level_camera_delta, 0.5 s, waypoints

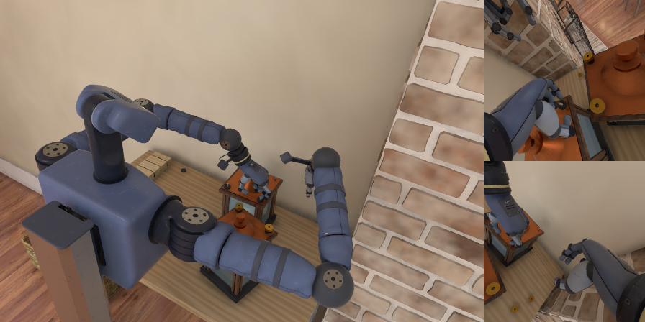R 263 790 922, 1 100 6, 19 -6 98, 38, tips 15 21 124, 24 73 126, 6 74 126, -10 40 66, -21 39 59. L 107 922 1008, 0 100 0, -93 0 36, 24, tips 17 -19 107, 16 -74 108, 6 -43 74, -10 -41 65, -22 -39 59. Base. Camera 1994, 4 61 79, 100 -7 0

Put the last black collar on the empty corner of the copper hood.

R499500500500500500501t500500500m501501500r500500500l501500499 L399468490500459501499t500499500i500500500m500500500r500500500l501500499 B500500500
